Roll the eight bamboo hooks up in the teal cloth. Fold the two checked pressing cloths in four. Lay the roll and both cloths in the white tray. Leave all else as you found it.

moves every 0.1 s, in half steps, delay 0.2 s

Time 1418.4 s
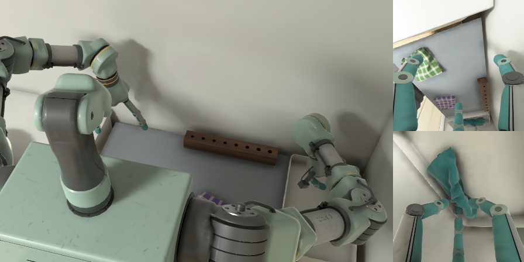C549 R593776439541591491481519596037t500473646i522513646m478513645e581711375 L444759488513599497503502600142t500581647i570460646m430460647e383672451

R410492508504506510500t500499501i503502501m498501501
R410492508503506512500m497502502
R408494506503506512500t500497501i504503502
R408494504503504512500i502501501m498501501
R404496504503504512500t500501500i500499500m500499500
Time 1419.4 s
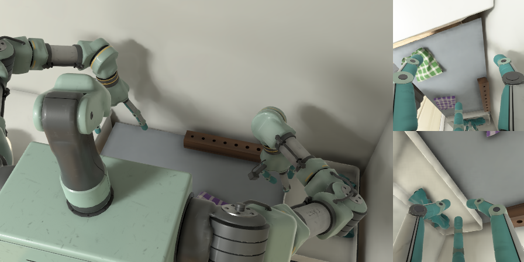C549 R556776442526596494486510598033t500475646i521512645m479512646e572716382 L444759488513599497503502600142t500581647i570460646m430460647e383672451

R392508489503504512500t500498501
R394508489503506512500i502501501
R400510487503506512500
R407508486503506512500e461528512
R413510484505504512500
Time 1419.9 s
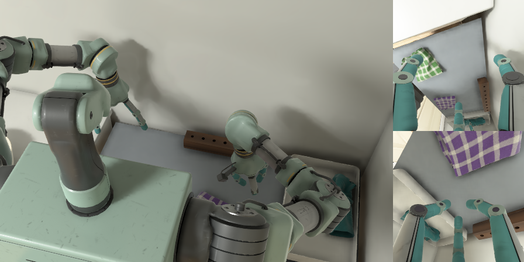C549 R532778440517598496489506599035t500474646i522513646m478512646e566720386 L443759488513599497503502600142t500581647i570460646m430460647e383672451

R417510482505504512500
R423510482505504512500
R427510483503504512500
R431512481503504512500
R433514481503506512500
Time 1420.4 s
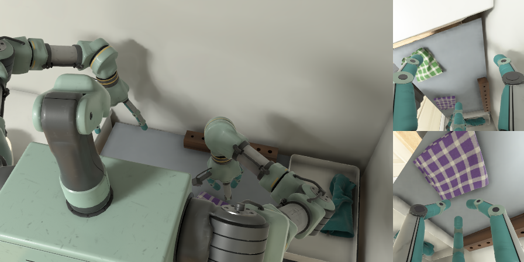C549 R515781437509600498491502600036t500474646i522513647m478513646e559725387 L443759488514599497503502600142t500581647i570460646m430460647e383672451

R435516479505506512500
R439516479505506512500
R443518475505504512500e471532483
R445516475503504512500e471532481
R457514478504504510500
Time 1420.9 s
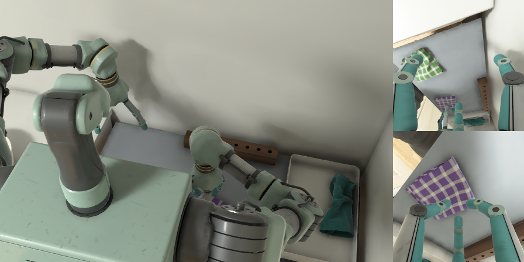C549 R503784434501600501495499600036t500474646i522513647m478513646e554731385 L443759488514599497503502600142t500581647i570460646m430460647e383672451

hold
hold
hold
R500498498
hold
